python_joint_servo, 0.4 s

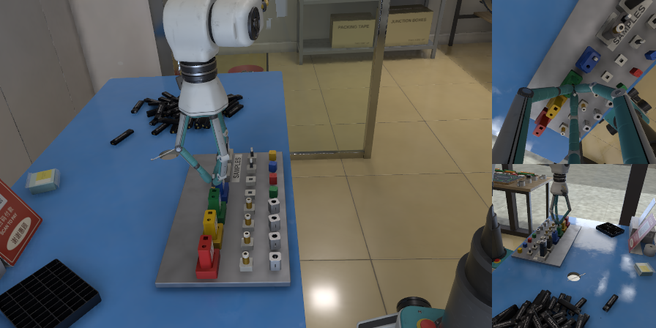R joints 101 29 -100 113 90 -81 -111, 553 -26 103, 0 0 -100, -97 -25 0, 5, tips 0 -8 199, 7 4 199, -8 5 199. Torso joints 248. Base. Camera 338 584 538, 20 -82 -54, -98 -20 -6
arm.servo_j([1.770, 0.506, -1.751, 1.968, 1.565, -1.415, -1.934])
arm.gripper.move(0.005)
arm.move_thumb(0.000, -0.008, 0.199)
arm.move_index(0.007, 0.004, 0.199)
arm.move_middle(-0.008, 0.005, 0.199)
torso.move(0.248)
base.move(0.000, 0.000, 0.000)

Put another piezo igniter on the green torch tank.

arm.servo_j([1.754, 0.476, -1.750, 1.900, 1.609, -1.436, -1.959])
arm.gripper.move(0.000)
arm.move_thumb(0.000, -0.004, 0.197)
arm.move_index(0.001, 0.000, 0.197)
arm.move_middle(-0.003, 0.001, 0.197)
